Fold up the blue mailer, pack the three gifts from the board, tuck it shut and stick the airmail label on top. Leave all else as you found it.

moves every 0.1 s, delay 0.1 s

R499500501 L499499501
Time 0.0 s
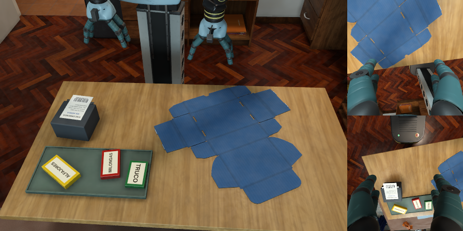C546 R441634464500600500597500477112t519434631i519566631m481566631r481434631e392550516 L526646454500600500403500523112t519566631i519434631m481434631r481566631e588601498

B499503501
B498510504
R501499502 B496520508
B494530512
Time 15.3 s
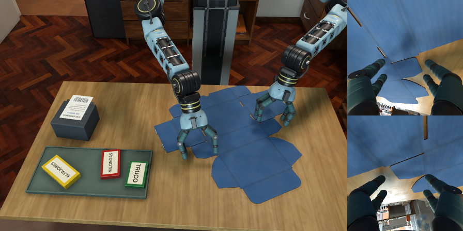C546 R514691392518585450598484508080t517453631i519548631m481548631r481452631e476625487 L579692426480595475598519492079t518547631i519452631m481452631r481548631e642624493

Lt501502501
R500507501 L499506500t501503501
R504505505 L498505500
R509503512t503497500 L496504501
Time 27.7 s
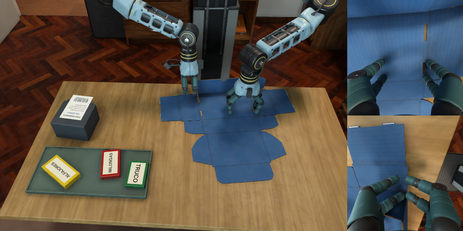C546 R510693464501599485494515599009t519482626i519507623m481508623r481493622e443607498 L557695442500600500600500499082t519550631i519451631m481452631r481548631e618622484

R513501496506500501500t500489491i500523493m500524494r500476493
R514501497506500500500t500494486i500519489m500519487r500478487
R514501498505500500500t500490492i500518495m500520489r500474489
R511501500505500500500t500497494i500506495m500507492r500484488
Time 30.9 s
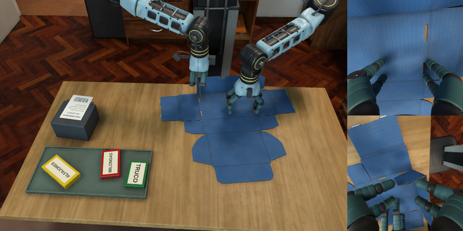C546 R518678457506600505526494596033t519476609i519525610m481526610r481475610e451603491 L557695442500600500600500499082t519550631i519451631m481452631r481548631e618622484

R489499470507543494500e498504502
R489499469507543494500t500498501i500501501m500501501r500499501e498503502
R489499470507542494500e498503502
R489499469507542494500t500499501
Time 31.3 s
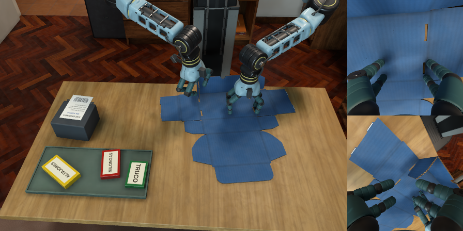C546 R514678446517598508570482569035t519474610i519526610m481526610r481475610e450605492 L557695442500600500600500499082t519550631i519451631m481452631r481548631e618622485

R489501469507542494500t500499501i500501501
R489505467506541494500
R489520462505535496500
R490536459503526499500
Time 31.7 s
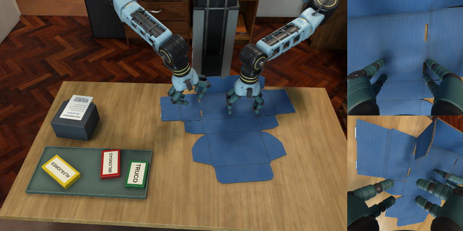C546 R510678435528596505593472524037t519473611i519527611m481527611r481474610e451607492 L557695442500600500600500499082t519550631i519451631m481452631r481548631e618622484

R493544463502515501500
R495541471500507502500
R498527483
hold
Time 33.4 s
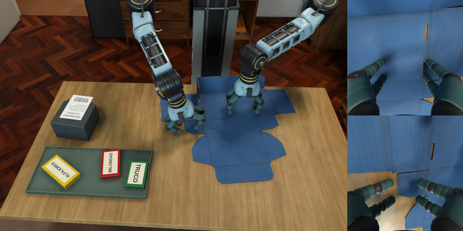C546 R508699421528596502596472506038t519473611i519528612m481527612r481474611e469618488 L557695442500600500600500499082t519550631i519451631m481452631r481548631e618622484

R512502502
R509502502r500498501
R506501501 Lt500497500r500502500
R506496501500500495500t500499501
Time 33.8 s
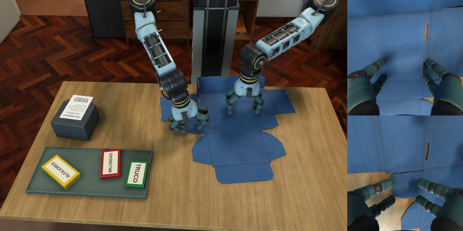C546 R510698421527596502596473506038t519473611i519528612m481527612r481473611e471619487 L557695442500600499600500499082t519550631i519451631m481452631r481548631e618622484

R507488501500500491500r500499501e490496501 Lm500497500
R510479501501501488500
R515471502501500487500t500501500i500499500m500499500 Lm500496500
R523470503501500490500t500504498i500495498m500495498r500506498
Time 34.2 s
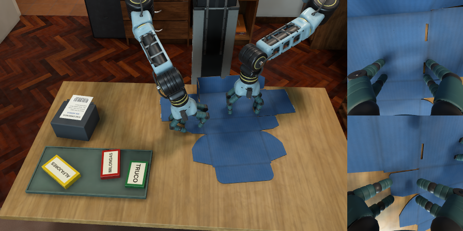C546 R511695421535594502594465505041t519470614i519528612m481527612r481471613e468617488 L557695442500600499600500499081t519549631i519452631m481453631r481549631e619622485

R531474504t500505497r500507497 Lm500495500
R536481504t500505498i500495498m500495498 Lt500496501
R534487503t500499500i500503501m500503501r500498500 Lm500495500r500499501
R533497502
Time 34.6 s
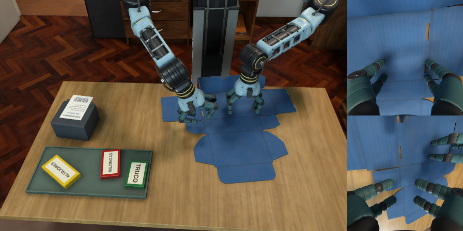C546 R521686422542591503590458505033t519475611i519523610m481523610r481476611e466615487 L558695442500600500600500499081t519548631i519451631m481452631r481550631e618622485

R534506503t500498500 Lr500499500
R532516503 Lm500495500
R529521503
R524525502 Lt500498501
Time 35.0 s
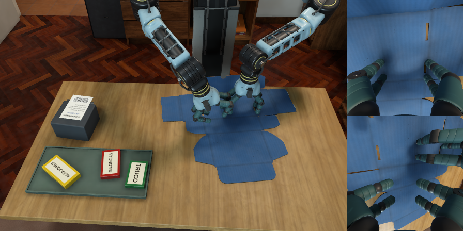C546 R533687423543590503590457505038t519473612i519527612m481527611r481473612e474616486 L558695442500600500600500499081t519548631i519451631m481452631r481549631e618622485

R519525502 Lt500499500
R511518501
R504507501
R497490500499500502500e492492496 Li500501501
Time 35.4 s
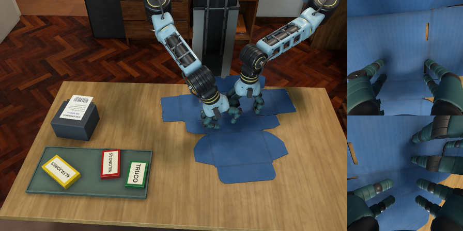C546 R540695423543590503590457505038t519473612i519527612m481527611r481473612e484620486 L558695442500600500600500499081t519548631i519450631m481451631r481549631e618622484

R492477499499500504500e482484495
R489467499499500505500e479479493
R488465501500500506500e481478494 Lt500500501
R489468504500500507500 Li500501500m500497499
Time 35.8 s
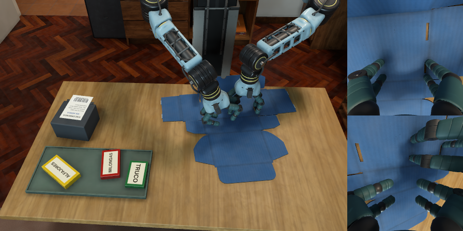C546 R538689423539592502592461506038t519473612i519527612m481527611r481473612e479616485 L558695442500600500600500499081t519548631i519451631m481450631r481549631e618622485

R491474508500500509500t500499501i500501501m500501501r500499501 L500505501i500501500
R494481511500500510500 L501494501m500501500
R496487513500500510500t500497503i500503503m500503503r500497503 L503479503500502500500t500497500i500504500m500504501r500495500
R498491514500499510500r500497502 L511463509499507500500t500494500i500510501m500510502r500490501e522482499
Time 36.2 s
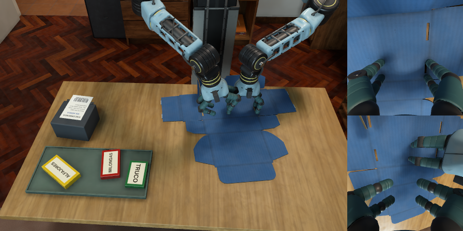C546 R534679425530596501595470505040t519472612i519528612m481528612r481472612e473609484 L558695442500600501600500499081t519549632i519451631m481448631r481549631e618622484

R498492515500500510500t500495504i500505504m500505504r500495504 L521455518499513500500t500490500i500516500m500516501r500484500e534478503
R498494516499500510500 L533456528500520500500t500501500i500499500m500502500r500501500e545477510
R498494516499500509500t500494505i500507505m500507505r500493505 L540461535501526500500t500502499i500496499m500500498r500504499
R498496517499500510500 L538470540501533500500m500496499
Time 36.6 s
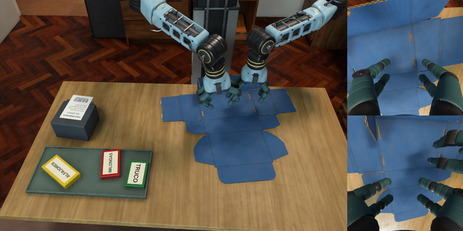C546 R533676430518598501598482506048t519467616i519532616m481532616r481468616e472605483 L564681447500600499599500485063t519541632i519462632m481459632r481538632e629615485

R499497518500500511500t500495505i500507507m500507507r500494507 L530479543501538500500t500498496i500500496m500501496r500500496
R501502521500500510500t500496504i500504505 L519490544501541500500t500495500i500507499m500507500r500492499
R503506522500500508500t500496506i500505508m500505508r500495508 L511498544501542499500t500498498i500502497m500502497r500498497
R505512523500500505500t500496507i500503507m500503507 L506503544501543499500t500499498
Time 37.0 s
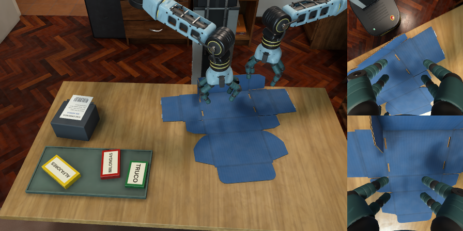C546 R533675436505600500600495506062t519461622i519539622m481539622r481461622e473602483 L575673461499600499584500445068t519543629i519458629m481458630r481542629e645610493

R508518523500500503500t500496506i500505507m500504507r500495507 L504504544501543499500t500498494i500500494m500500494r500500494
R509526521t500496506m500504505r500496505e508510500 L504505544501542500500t500496500i500505500m500505500r500495500
R508532517t500497503e508513501 L504505543501541500500t500499497i500501496m500501496r500499496
R505535512e509515501 L503504538501537500500t500497499i500505499m500506499r500495499e509496508
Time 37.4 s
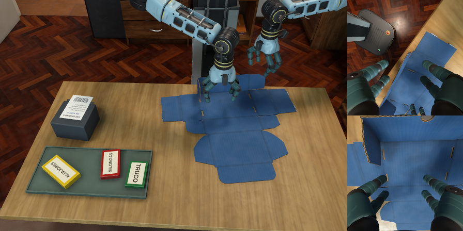C546 R536682443500600500600500505072t519456629i519545630m481544630r481455630e474604483 L578674476500600500545500411063t519540626i519460626m481460626r481540626e650610498

R501534506 L503503531500530500500t500492498i500512498m500512498r500488498
R500529502 L501502520500519500500t500499500i500501500m500501500r500498500
R499522501 Lt500503499i500495499m500495499r500505499
R499513501 Lm500492499
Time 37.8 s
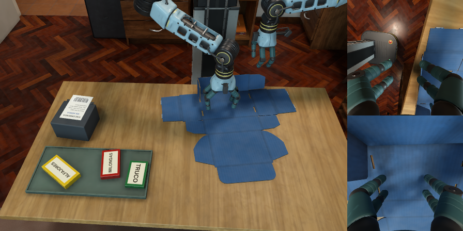C546 R537694446500600500600500506075t519454631i519546631m481546631r481454631e477609483 L579676487500600499508499400050t519534625i519468625m481468625r481532625e654609500

hold
Li500498499m500498499
Rr500501500
hold
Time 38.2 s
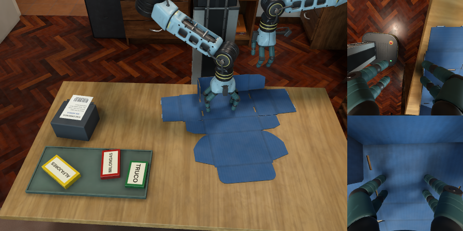C546 R537695446500600500600500505075t519454631i519545631m481546631r481453631e478610484 L579676488500600500506500400063t519540624i519460624m481460624r481540624e653609500

hold
Rt500500501i500500501
Rr500502501 L499500499
hold
L499500499
hold
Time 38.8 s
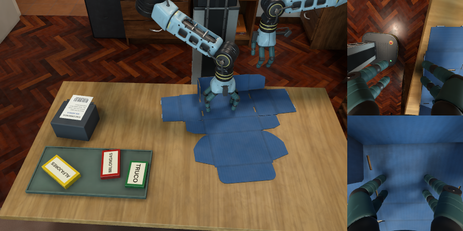C546 R537695446500600500600500505075t519454631i519546631m481546631r481454631e478610484 L579676488500600500506500400063t519540624i519460624m481460624r481540624e653609500

Ri500501500
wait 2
Rr500503500 L502510503494500499500t500503504i500497504m500497504r500502504
L505521507488499498500t500505506i500495507m500495507r500505507
L506529510484499498500t500504507i500495507
L507531512482499499500t500505504i500495504m500495504r500505504
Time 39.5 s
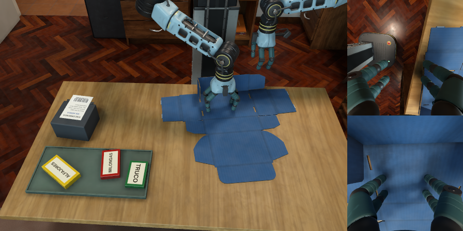C546 R537695446500600500600500505075t519454631i519546631m481546631r481454631e478610484 L580679488501600494506493400068t519543627i519458627m481458627r481542627e654610501

L507531511481500499500t500504502i500495502m500496502r500504502
L506531509482500499500i500497501
L505528498485500499500m500498500
L504524485490500499500
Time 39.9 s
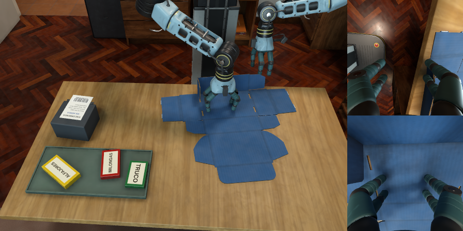C546 R537695446500600500600500505075t519454631i519546631m481546631r481454631e478610484 L583690491502596472506472404079t519548631i519452631m481452631r481548631e655617505

Ri500501501 L503514472
L502505465501500500500t500501500m500501500
Rm500500501 L497496463504500501500t500496500i500508500m500508500r500493500
L492492464507500501500t500489500i500518500m500518500r500483500
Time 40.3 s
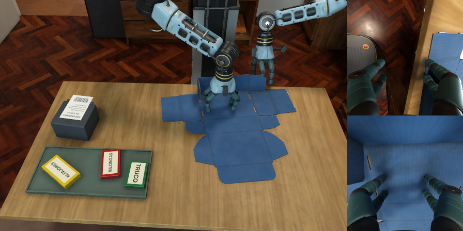C546 R537695446500600500600500505075t519454631i519546631m481546631r481455631e478610484 L584697484503593464506464407080t519548632i519452631m481452631r481548631e654618505

Ri500501500 L488491470508500501500t500480499i500531497m500531497r500471497
R499508501t499499500 L485492476509500500500t500477496i500533493m500533493r500468493
L484494482509500501500t500485497i500521494m500521493r500479495
Rr500501501 L483495485509500501500t500496499i500505497m500505496r500494498
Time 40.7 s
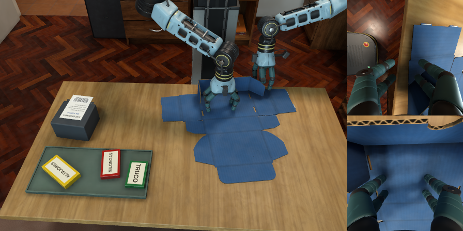C546 R537695446500600500600500505075t519454631i519546631m481546631r481455631e478610484 L581694473502596473507473404037t519530631i519477630m481477629r481523630e650616500

L485497488509500501500t500495498i500507495m500506494r500493496
L486499490508500500500t500495497i500506495m500505495r500494495
Rm500501500 L487500492508500500500t500493496i500508495m500507495r500492495e487498488
L488501494507500501500t500496494i500503491m500503491r500497491e487498489
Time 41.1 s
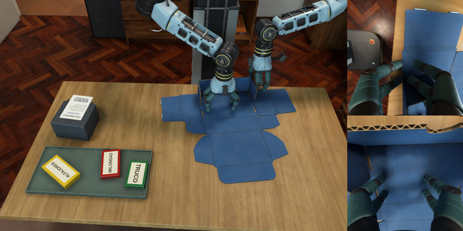C546 R537695446500600500600500505075t518454631i519545631m481545631r481454631e478610484 L575693469501599484507484402016t519521627i519489624m481488622r481511625e645616495

L488501495506500501500t500510489i500484488m500487489r500517488
Rt500501500 L487501496505500501500t500508488i500482491m500482489r500518485
Ri500503500 L486500497505500501500t500509491i500482495m500480490r500524487
Rm500502500 L489501498505500500500t500502494i500492497m500488494r500516489
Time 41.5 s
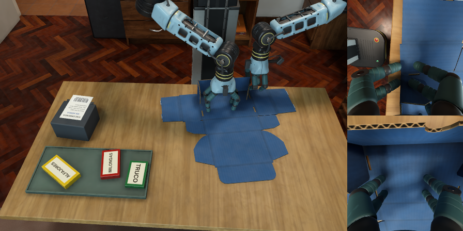C546 R537695446500600500600500506075t518453631i519545631m481545631r481454631e478610484 L572693467500600492507492401027t519525617i519482614m481481613r481518614e641615492

L492502499504500500500m500497499r500511493
Rt501501500 L493502499503500500500t500499497i500501498m500499500r500507499
Rr500502500 L493502499503500500500t500499500i500501500m500502500r500502503
L492502500t500497499i500505498m500507497r500498502
